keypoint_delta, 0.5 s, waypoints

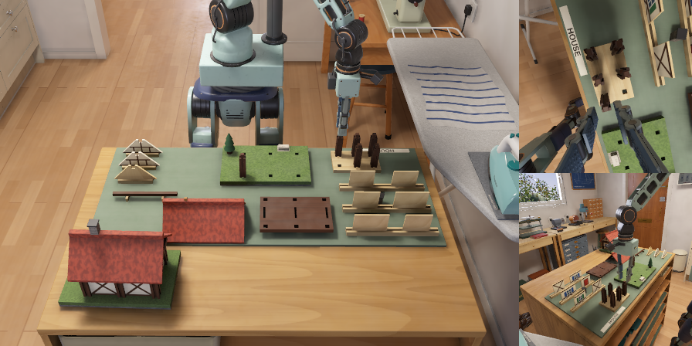R 237 937 1287, 1 100 -2, -1 -2 -100, 31. Base. Camera 1069, 0 66 75, 100 0 0

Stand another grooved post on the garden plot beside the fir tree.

R499546498501500503500501503
